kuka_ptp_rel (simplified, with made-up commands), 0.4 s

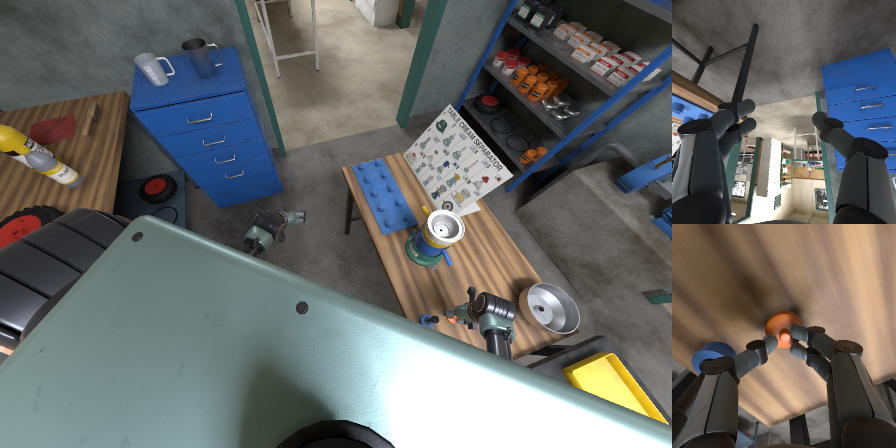R joints -11 15 81 14 -70 78, 331 -352 34, 0 -4 -100, 17 -99 4, 13, tips 0 -16 145, 12 15 146, -12 14 146. L joints -18 14 98 -1 -45 -66, 448 346 136, 58 15 -80, -26 97 0, 63, tips 0 41 146, 12 -39 147, -12 -39 147. Torso joints 922. Base. Camera 110 23 904, 42 17 -89, 37 -93 0

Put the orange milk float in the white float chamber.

R: PTP_REL {A1 0.38, A2 -0.12, A3 -0.94, A4 -0.05, A5 0.53, A6 -0.23}
R: GRIP(1.8)
R: SET_thumb({thumb_x 0.0, thumb_y -0.5, thumb_z 0.0})
R: SET_index({index_x 0.0, index_y 0.0, index_z 0.1})
R: SET_middle({middle_x 0.0, middle_y -4.0, middle_z 0.0})
L: GRIP(63.3)
